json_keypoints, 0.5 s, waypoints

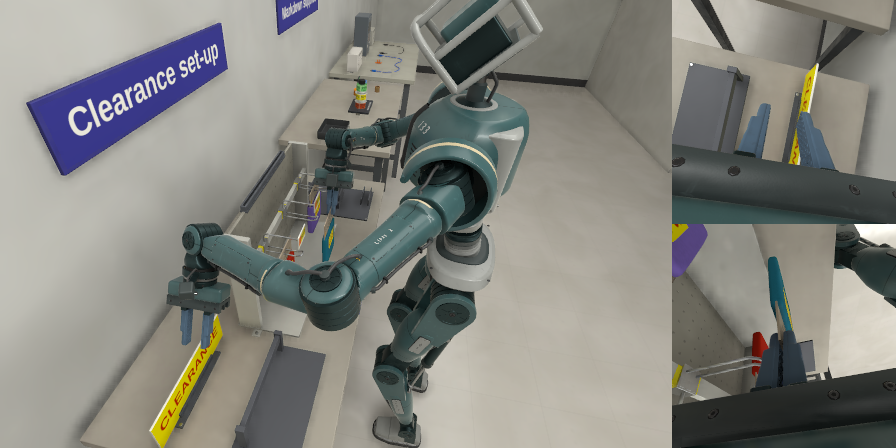R 351 -1 237, -5 40 -91, -99 -10 1, 2. L 466 520 242, -6 50 -86, 99 11 0, 30. Base. Camera 78 868 900, 22 -75 -62, -95 -30 3
{"right": {"points": [357.6, -49.5, 346.3, 362.3, 0.0, 236.5, 340.6, -2.3, 236.7]}, "left": {"points": [473.1, 460.3, 345.4, 491.3, 522.8, 241.5, 441.4, 517.5, 241.7]}, "base": [0.0, 0.0, 0.000]}

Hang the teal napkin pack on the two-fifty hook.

{"right": {"points": [383.6, -44.3, 345.4, 390.6, 5.9, 236.0, 367.5, 3.4, 235.9]}, "left": {"points": [473.0, 460.3, 345.4, 491.1, 522.9, 241.5, 441.3, 517.5, 241.7]}, "base": [-0.1, 0.0, 0.000]}
